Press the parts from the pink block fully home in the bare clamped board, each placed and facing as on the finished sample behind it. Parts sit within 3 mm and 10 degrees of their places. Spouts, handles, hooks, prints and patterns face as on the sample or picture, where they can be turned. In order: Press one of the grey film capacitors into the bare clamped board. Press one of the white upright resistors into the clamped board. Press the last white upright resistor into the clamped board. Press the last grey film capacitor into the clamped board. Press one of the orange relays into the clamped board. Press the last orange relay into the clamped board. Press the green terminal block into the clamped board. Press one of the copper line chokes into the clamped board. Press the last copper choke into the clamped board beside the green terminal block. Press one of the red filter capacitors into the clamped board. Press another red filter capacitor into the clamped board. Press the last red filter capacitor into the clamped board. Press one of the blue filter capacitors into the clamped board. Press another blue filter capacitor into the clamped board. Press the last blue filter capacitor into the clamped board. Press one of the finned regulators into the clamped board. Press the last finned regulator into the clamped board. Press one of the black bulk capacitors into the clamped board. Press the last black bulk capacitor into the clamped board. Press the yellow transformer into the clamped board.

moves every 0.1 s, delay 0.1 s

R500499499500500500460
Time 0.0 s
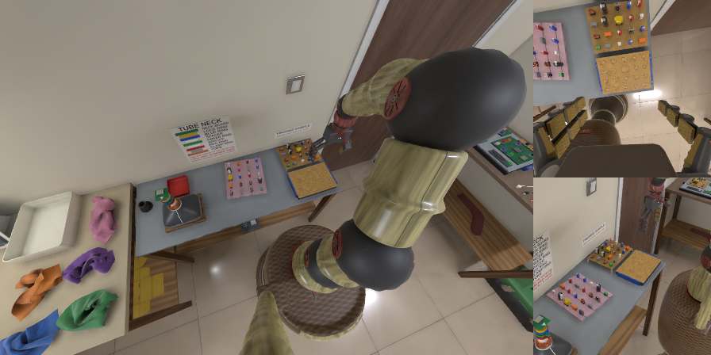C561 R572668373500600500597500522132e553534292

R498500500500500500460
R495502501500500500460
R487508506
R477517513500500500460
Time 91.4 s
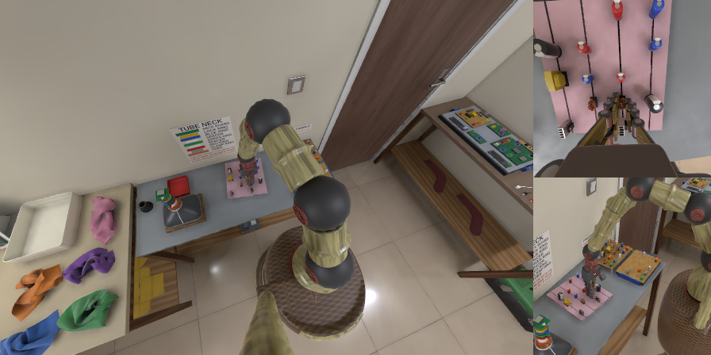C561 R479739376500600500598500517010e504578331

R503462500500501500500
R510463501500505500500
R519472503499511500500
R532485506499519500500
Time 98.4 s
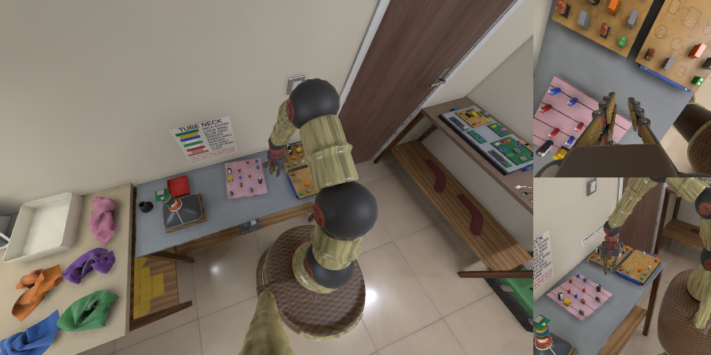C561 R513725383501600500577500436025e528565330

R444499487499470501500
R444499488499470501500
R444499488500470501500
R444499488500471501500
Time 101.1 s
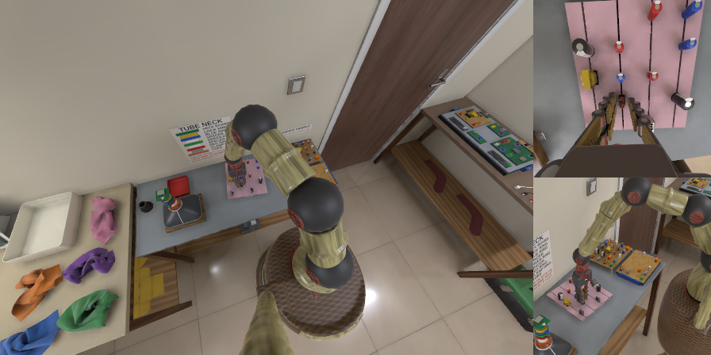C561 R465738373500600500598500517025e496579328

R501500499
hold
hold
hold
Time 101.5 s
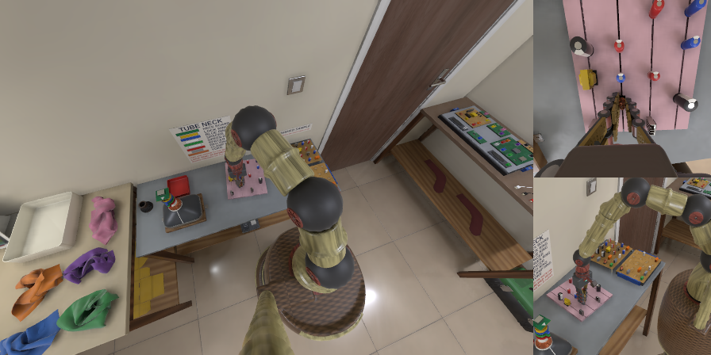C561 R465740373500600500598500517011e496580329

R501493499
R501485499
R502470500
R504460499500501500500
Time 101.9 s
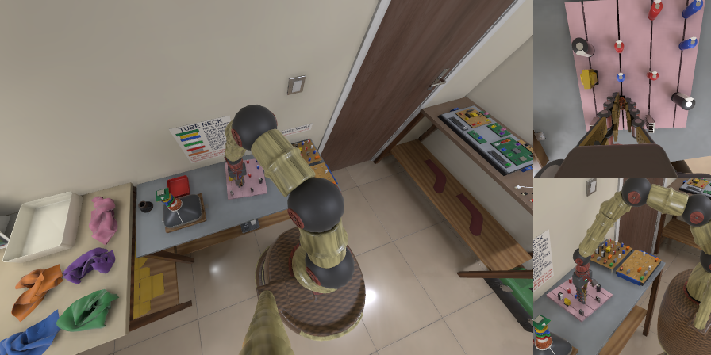C561 R465737373500600500598500517010e497578328

R513463499500504500500
R525474498500509500500
R539487498499516500500
R550495497499522500500
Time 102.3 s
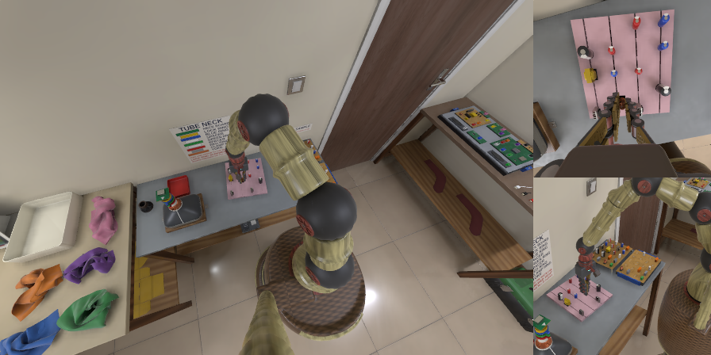C561 R470724373500600500599500511009e503567323

R556499496500525500500
R556498496500526499500
R556498496500527499500
R556499496500528499500
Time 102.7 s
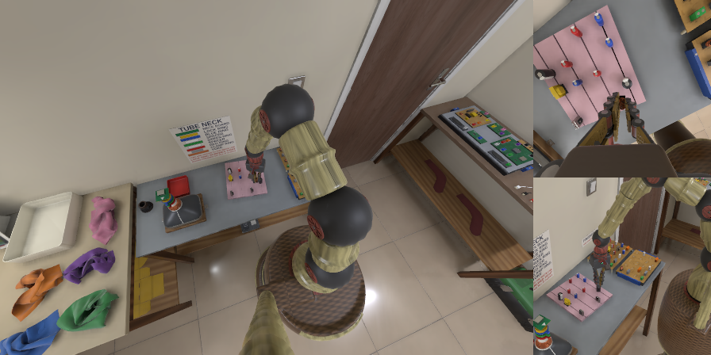C561 R492723372499600500597501475009e515563323

R556499496500528499500
R557498496500527499500
R557499496500527499500
R557499496500527499500
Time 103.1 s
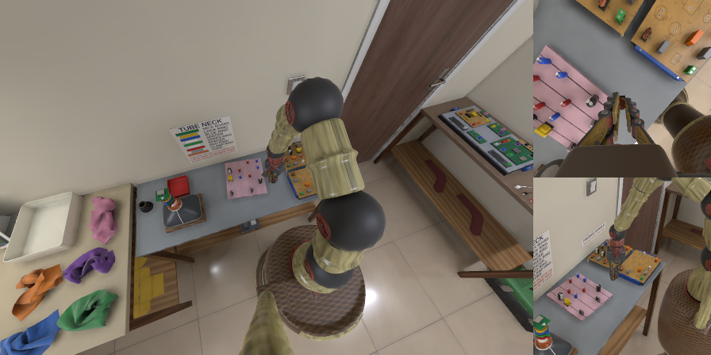C561 R516723370499600499579500439009e528560324

R557499496500527499500
R556498497500526499500
R550500497500523499500
R542504497500518498500
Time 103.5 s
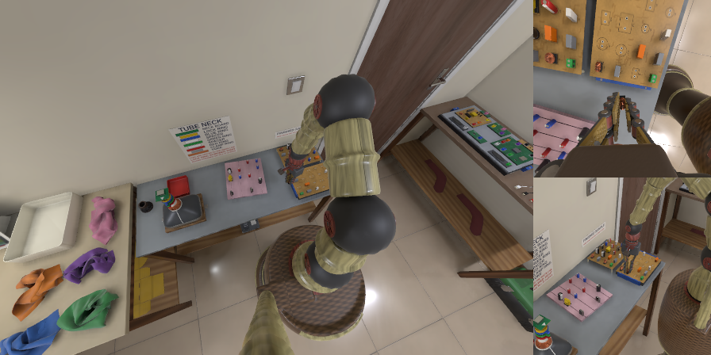C561 R539723368499600500549500413009e542559324

R528514498500510498500
R513523499500504499500
R504522499
R500514500
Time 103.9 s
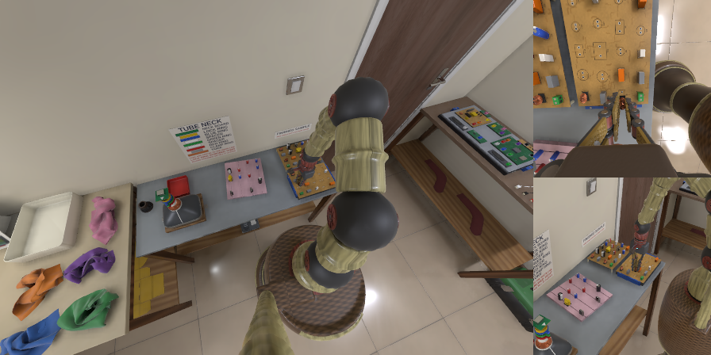C561 R552729368499600499532499405009e549563328

R500505499
R500501498
hold
hold
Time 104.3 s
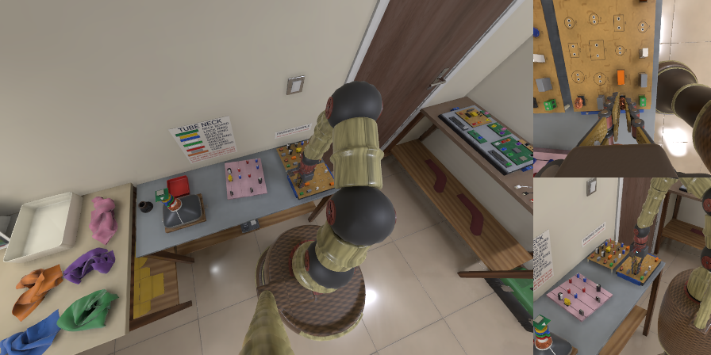C561 R552733367500600500532500405009e550566330

hold
hold
R499498499
hold
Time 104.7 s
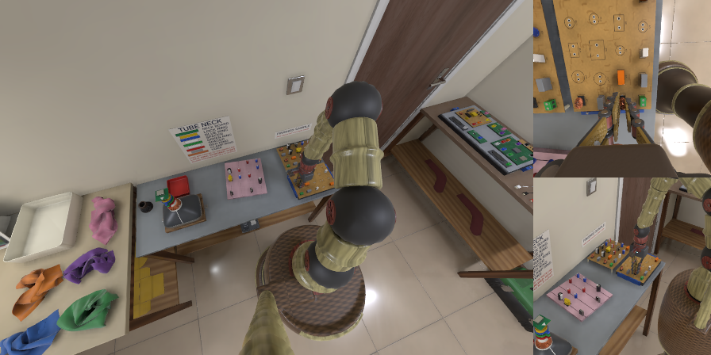C561 R552733368500600500532500405009e549566330

hold
hold
R500501499500501500500
R500503499
R500505499
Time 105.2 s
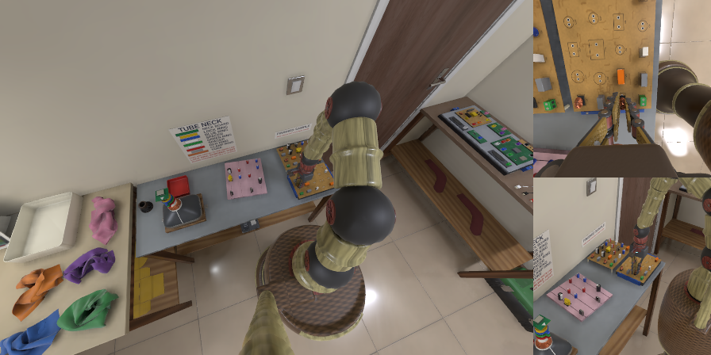C561 R552734368500600499532499405009e549566330

R500505499
R500505499
R500506498
R500509497
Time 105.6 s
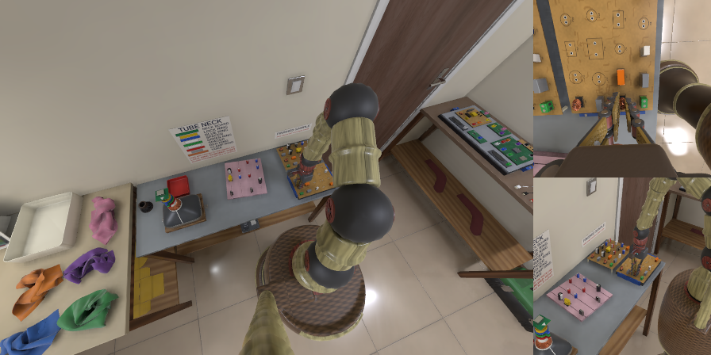C561 R552736368500600500532500405009e549568332

R500512496
R500513496
R500512496
R500512495
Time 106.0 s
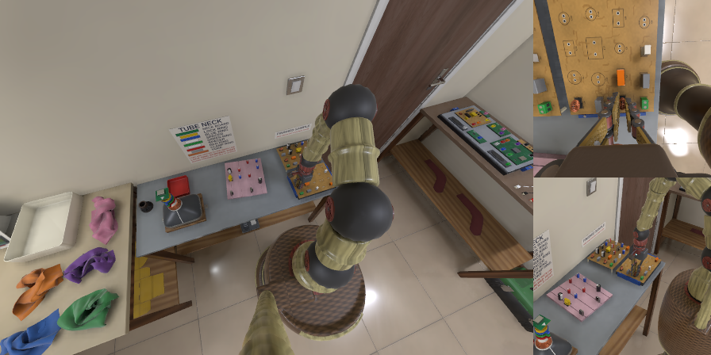C561 R552737369500600500532500405009e549569333

hold
hold
R500507497
R500502498
R500500498
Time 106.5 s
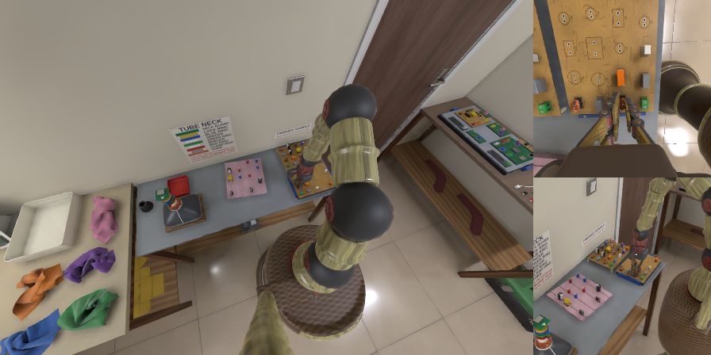C561 R552737369500600500532500405009e549569334

R500498499
R500497499
hold
hold
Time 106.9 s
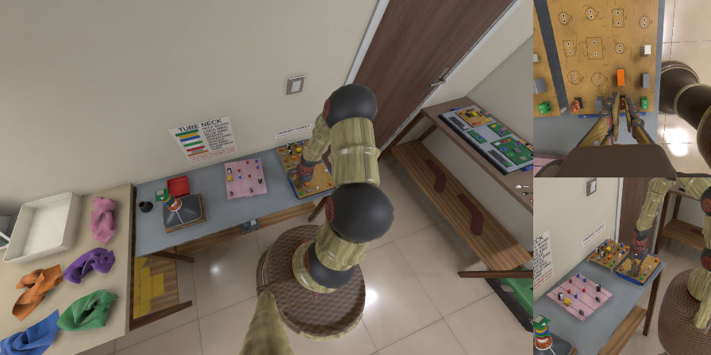C561 R552737367500600500532500405009e549569332

R500498499500500500511
hold
hold
hold
hold
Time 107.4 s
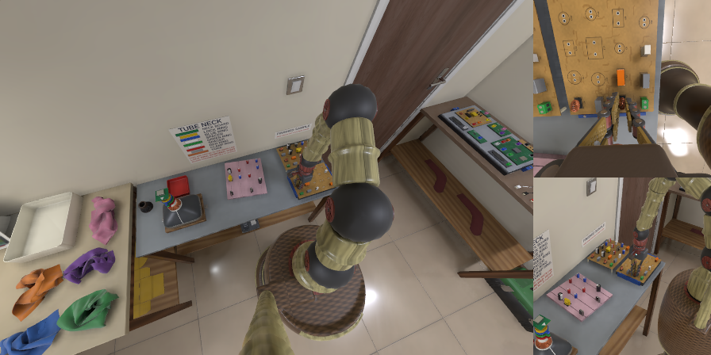C561 R552737367500600500532500405014e549569332

hold
hold
hold
R500499499
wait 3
R500493499
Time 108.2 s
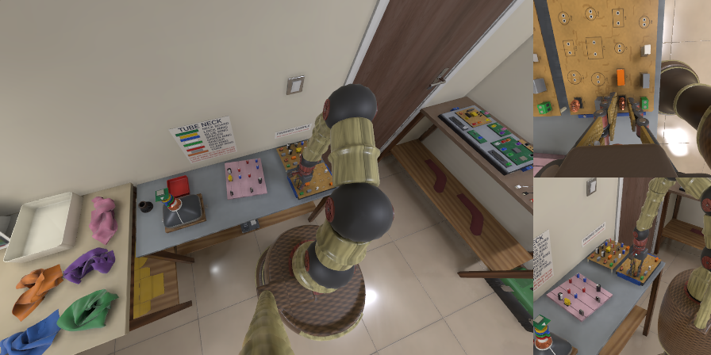C561 R552737367500600500532500405021e549569332

R499485500
R496474501500498500500
R490468501500495500500
R476475505500488500500
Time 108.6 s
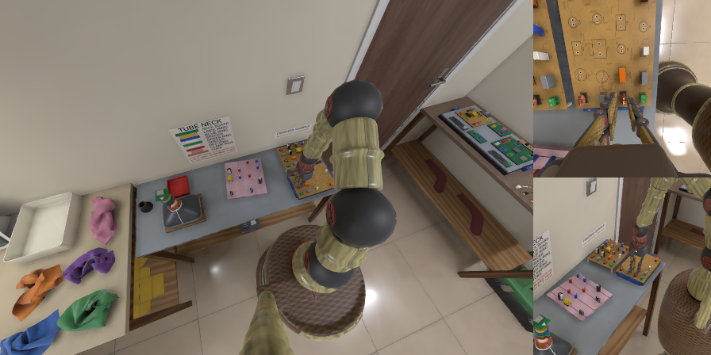C561 R550729368500600500534500406021e548565329

R462488510500481500507
R452497512499475500500
R448499514500471501500
R446499514500470501500
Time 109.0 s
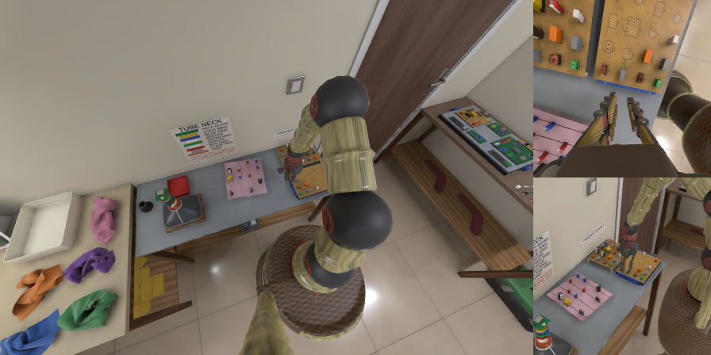C561 R534725373501600499560499420021e539561326

R446498514500470501500
R446498513500470501500
R447499513500470501500
R447499514500469501500
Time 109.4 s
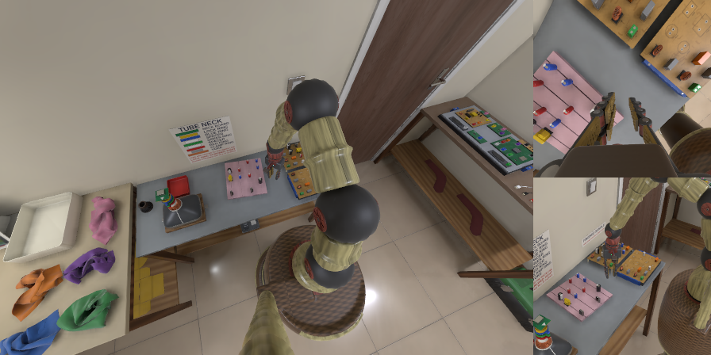C561 R511724379501600499589499454028e526564328

R447499514500469501500
R447499514500471501500
R449499513500472502500
R458504511500477502500
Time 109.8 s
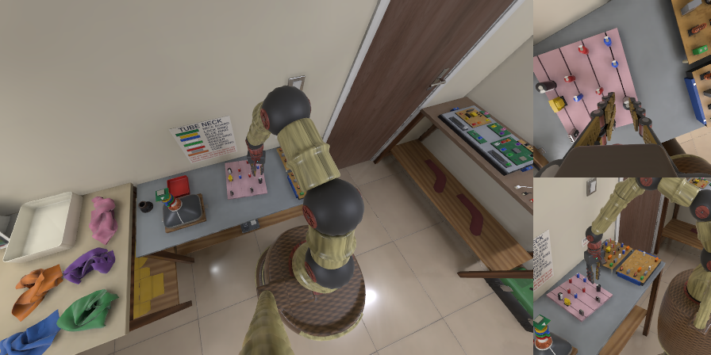C561 R488725385501600499600499497028e514569330

R470509508501484501500
R485512504501492501500
R495510502
R501506500500499501500
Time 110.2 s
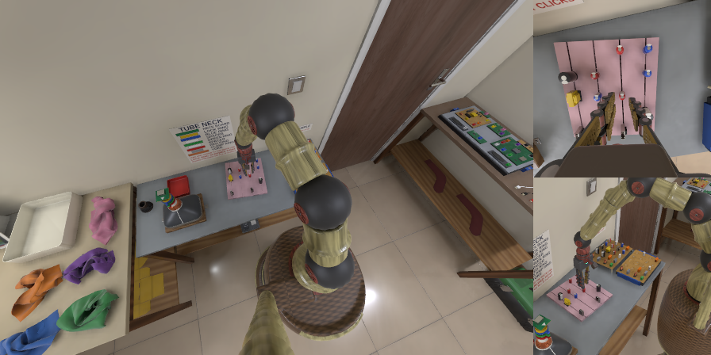C561 R477729388501600500598499517028e506575332

hold
R501498499
hold
hold
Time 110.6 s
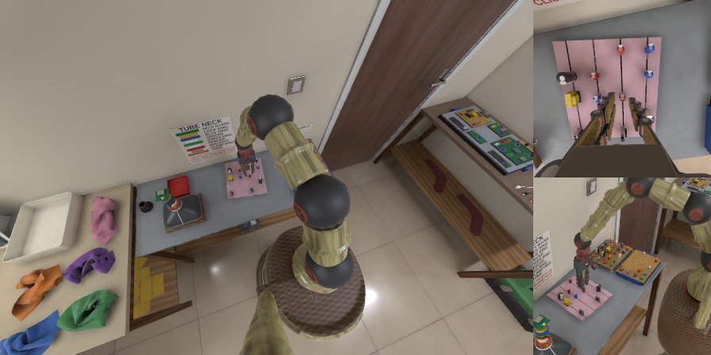C561 R477730388500600500598500518028e506576333

hold
hold
R502498499
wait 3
R501503500
R502508500
R502513500
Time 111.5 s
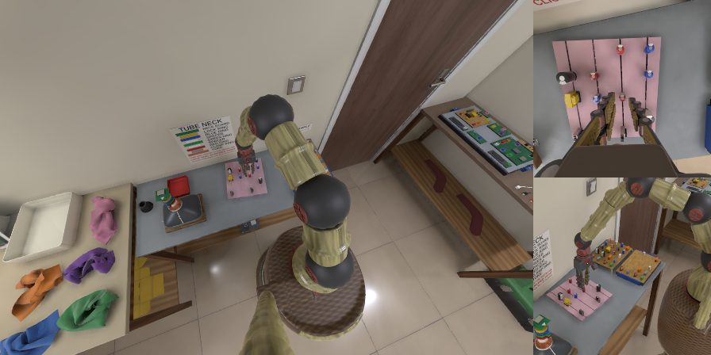C561 R477731389500600500598500518028e506576333

R501515500
R501514499
R501510499501500500472
R501506498
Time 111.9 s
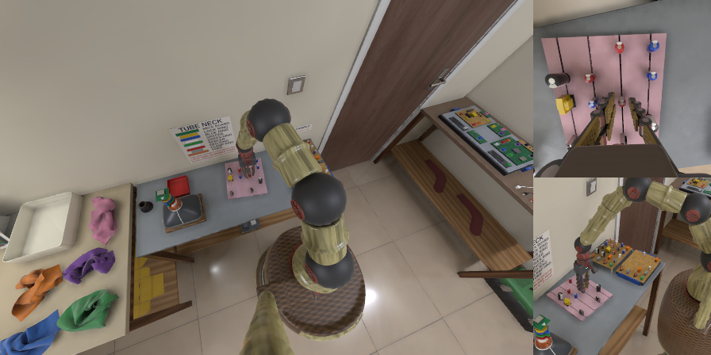C561 R477737389500600499598500518028e505581336

R501503499
R501500500500500501500
hold
hold
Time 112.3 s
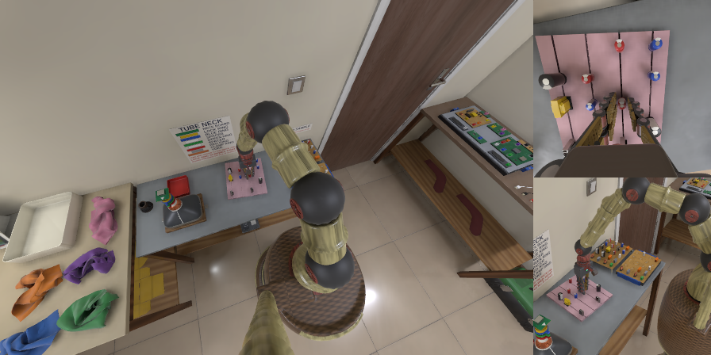C561 R477740389500600500598500518019e504583336

hold
R501492499
R501484499
R501470499
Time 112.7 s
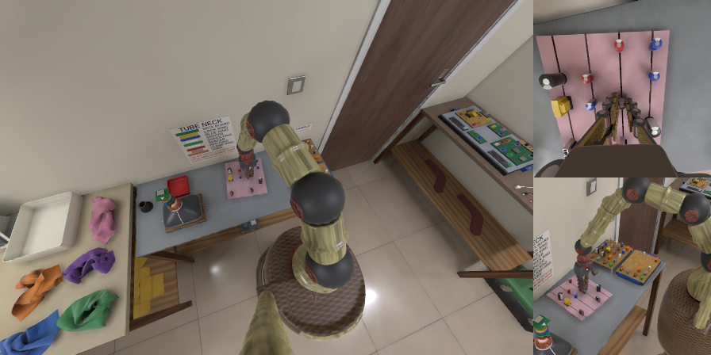C561 R477739388500600500598500518014e505582336

R504461498500499500500
R513463498500495500500
R526474496499490499500
R540487495499483499500
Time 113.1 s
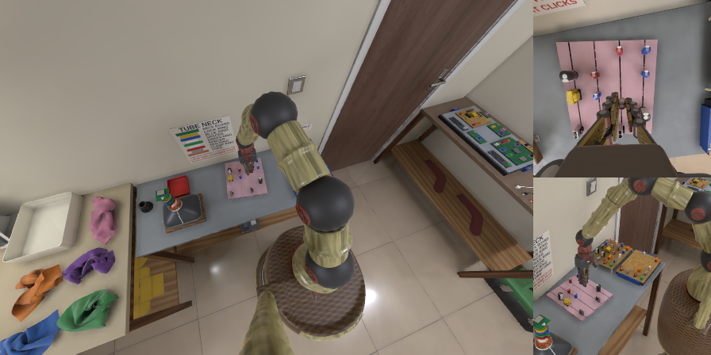C561 R480725388500600501598500521013e508572331

R550495495500477500500
R556499493500473500500
R557498492500472500500
R556499492500472499500
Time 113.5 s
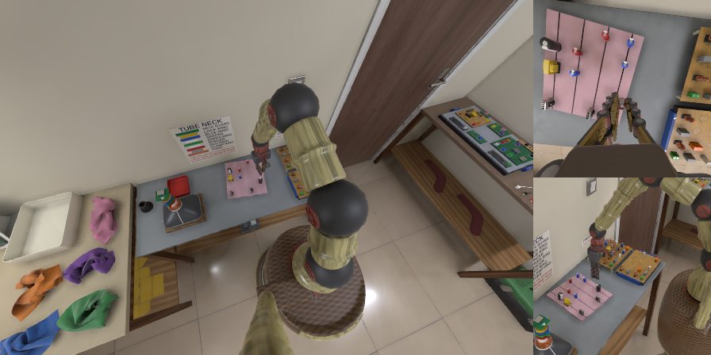C561 R499723386499600500586501550013e519566330

R556499492500471499500
R556499493500471499500
R557498493501471499500
R557499492500472499500
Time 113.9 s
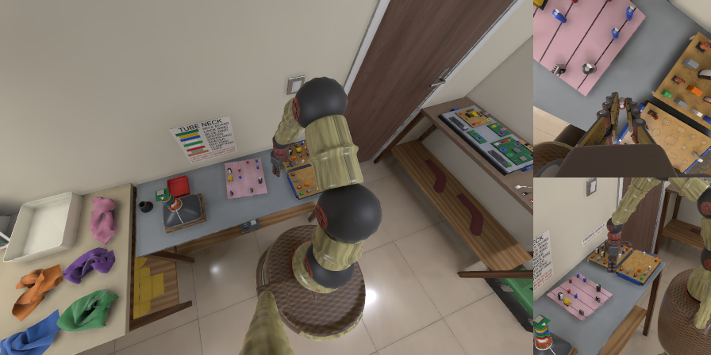C561 R522723383499600500558501582013e532563329

R557498493500472499500
R557499493500471499500
R556499493501471499500
R556499493501471499500
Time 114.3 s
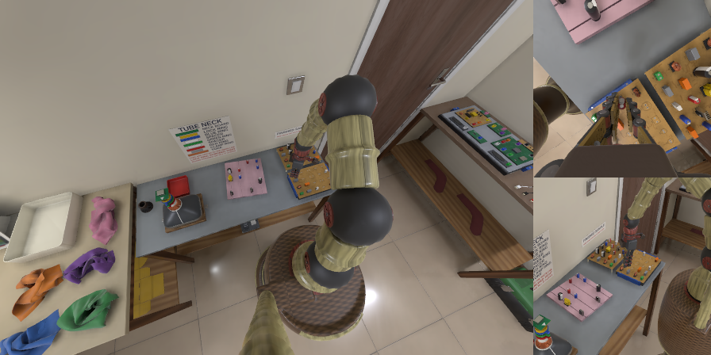C561 R546723380499600500519501598013e546562328

R555499493500472499500
R550500493500476499500
R542504494500481499500
R527514496500489498500
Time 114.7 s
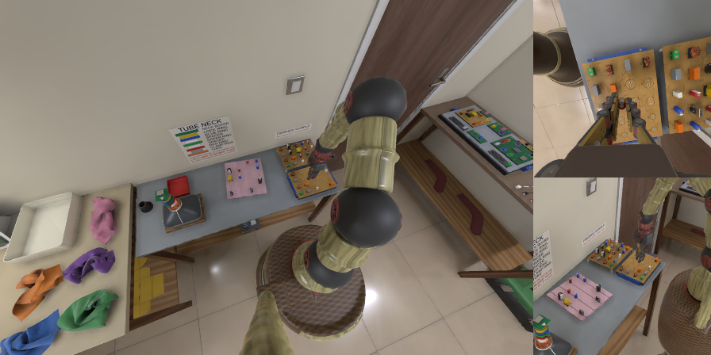C561 R569723377498600500479500598013e559562327

R513523498500495498500
R503522499500498499500
R500514500
R499506499
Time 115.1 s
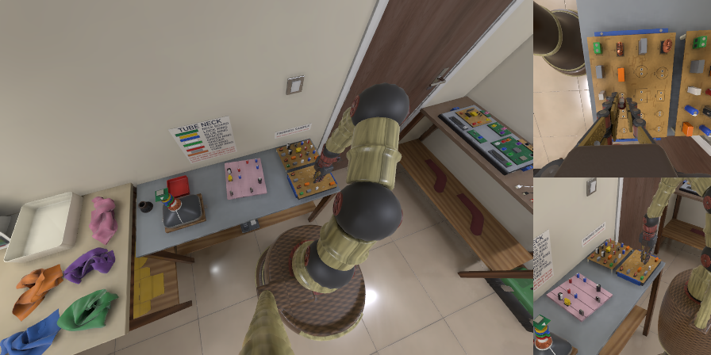C561 R576731376499600499468500595013e564568331

hold
hold
hold
hold
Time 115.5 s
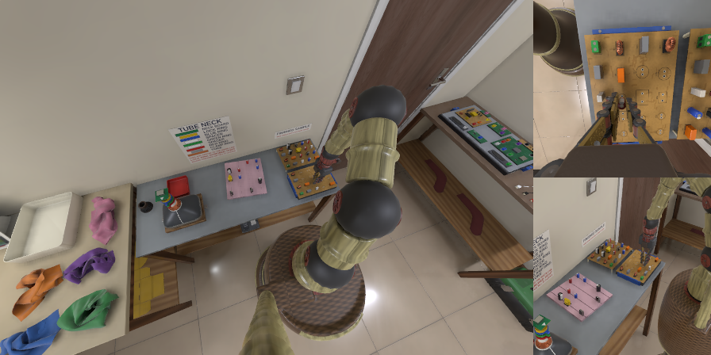C561 R576733376499600500468500595013e564569332

hold
R499498499
R498498499
hold
hold
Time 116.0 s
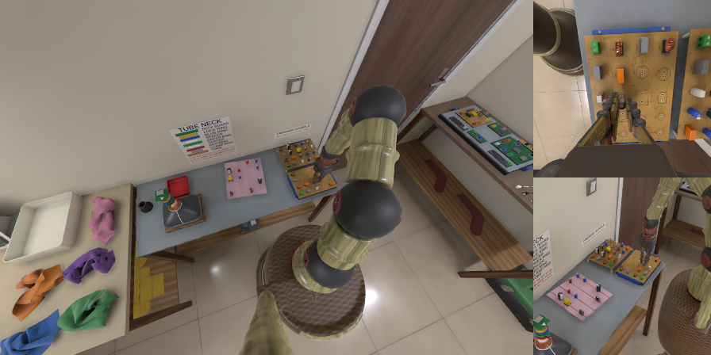C561 R576733376499600500468500595013e564569332

hold
R499501499
R499503499
R499504499
R499504499
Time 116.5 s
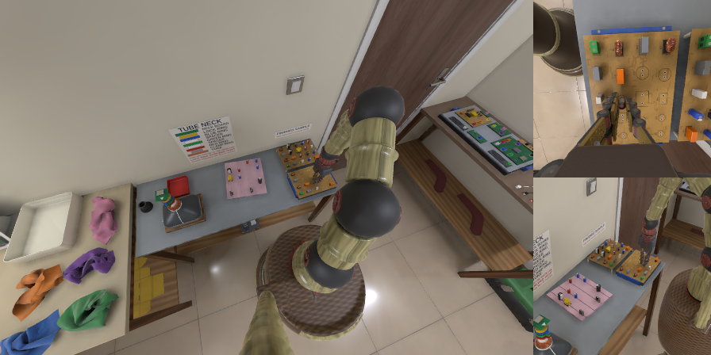C561 R576735376499600500468500595013e564570332

R499505498
R499506498
R499508497
R499511497
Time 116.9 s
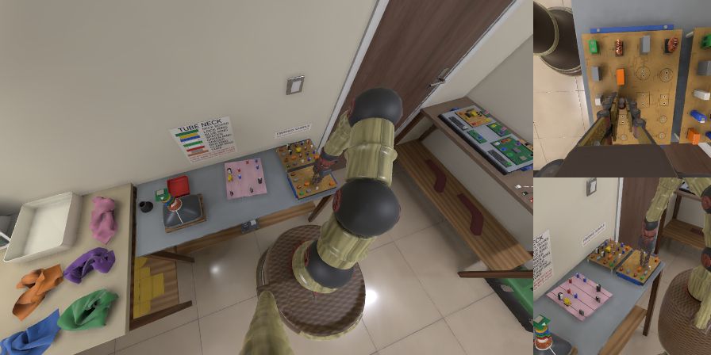C561 R576736376500600500468500595013e565572334

R499514496
R499513496
R499511496
hold
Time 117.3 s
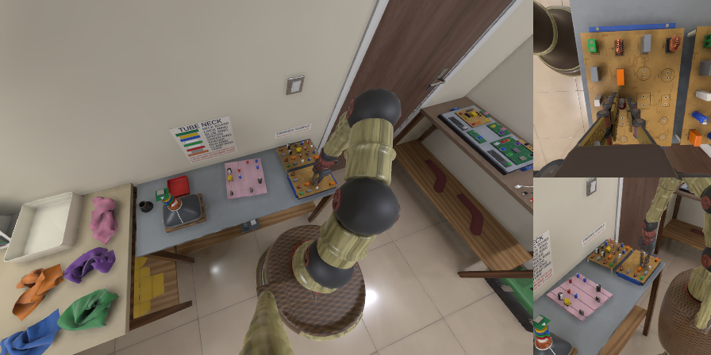C561 R576737377500600500468500595013e565573335

hold
R499506497
R499502498
R499499498
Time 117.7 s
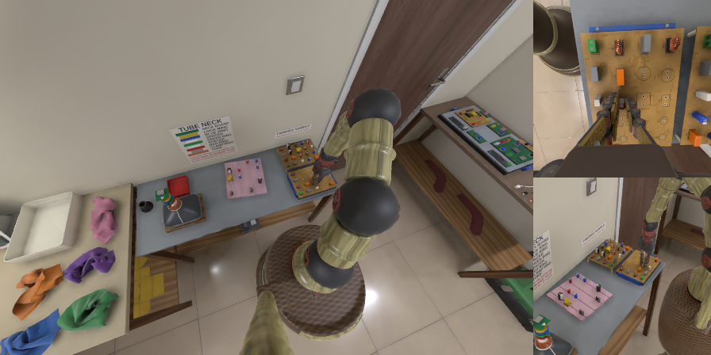C561 R576737377500600500468500595013e565573335

R499497499
hold
hold
R499498499500500500511
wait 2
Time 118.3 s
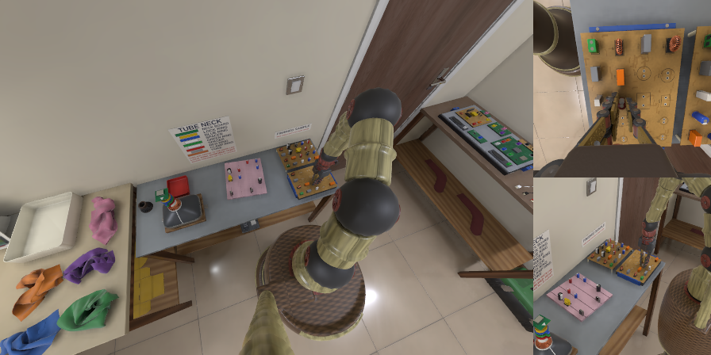C561 R576737376500600500468500595013e564572334

hold
hold
hold
hold
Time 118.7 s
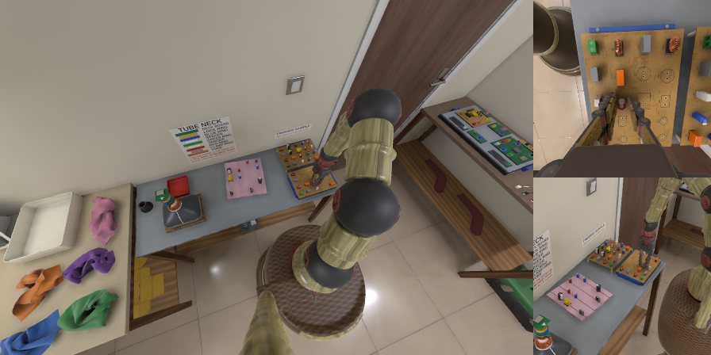C561 R576737376500600500468500595024e565572334

hold
hold
R500492499
R499484499
R496473500500504500500
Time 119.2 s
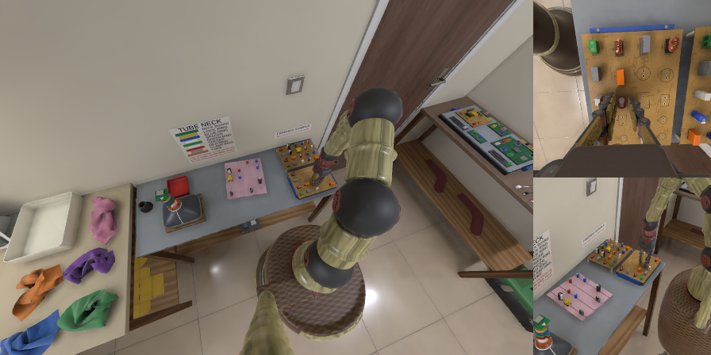C561 R576735376500600500468500595024e564572333

R490468500500509500500
R478475503500514500500
R464488505500518500503
R454496508500519500500
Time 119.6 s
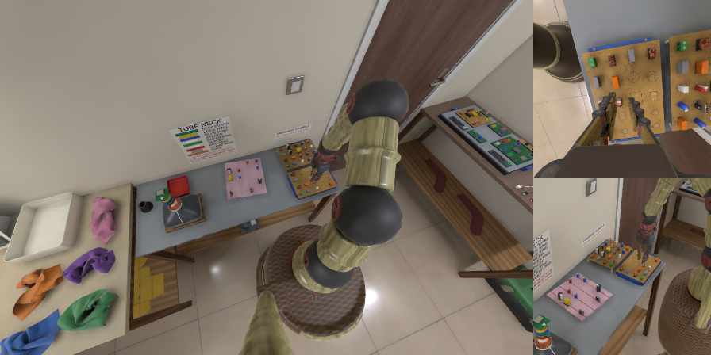C561 R569725377500600500484500599024e560564328

R449498510500520500500
R448499509500520501500
R447499508500520501500
R447499508500520501500
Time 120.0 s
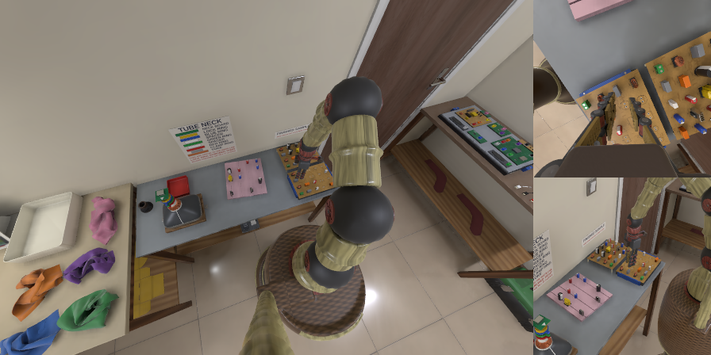C561 R548725381500600500513500599027e548563330

R448499509500520501500
R448498510500519501500
R448498510500519501500
R448499509500520501500
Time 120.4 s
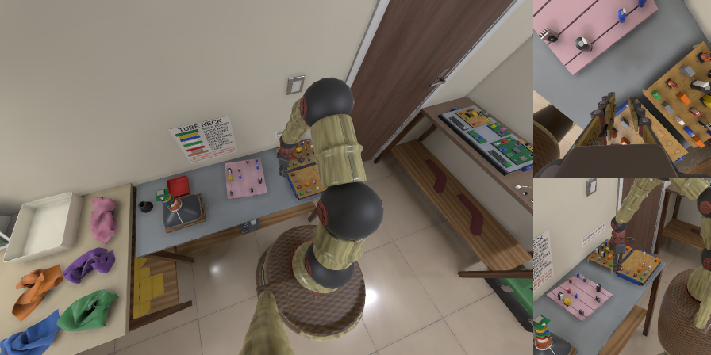C561 R526725386501600500541500591027e535565331

R448499509500520501500
R448499509500520501500
R448498510501520501500
R449499509501520501500
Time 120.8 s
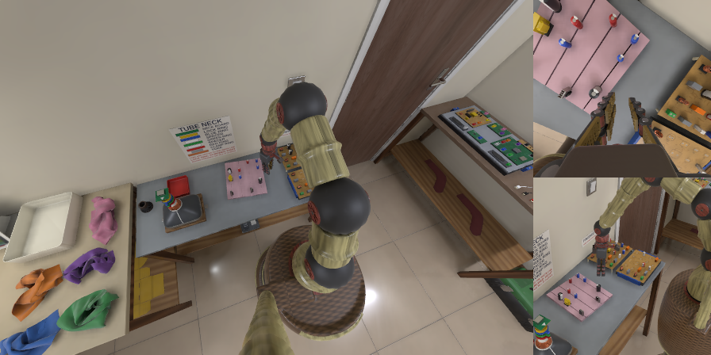C561 R504725390501600499566500575027e523568333

R449498509500520501500
R449498509500520502500
R449499509500519502500
R450499509500519501500
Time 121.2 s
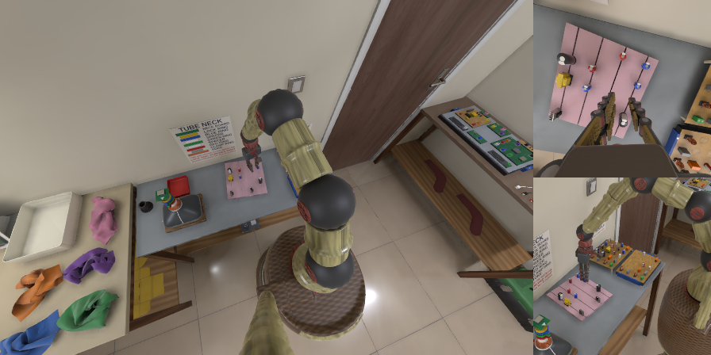C561 R481725394501600500586500552027e511573333

R453499509500520501500
R461503507501520501500
R473508504500518501500
R486511502500511501500
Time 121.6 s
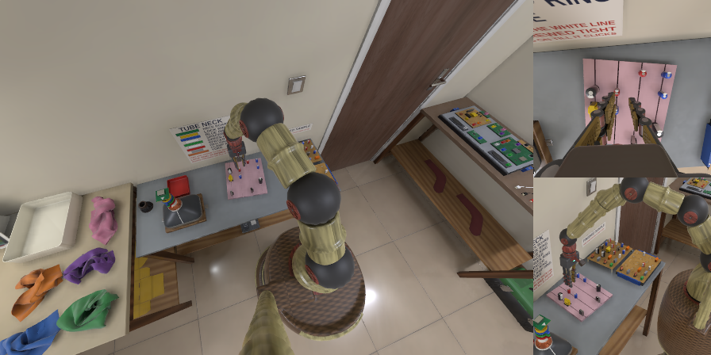C561 R463726398501600500597499525027e501580335

R496511501501505501500
R501506500
R502501499
hold
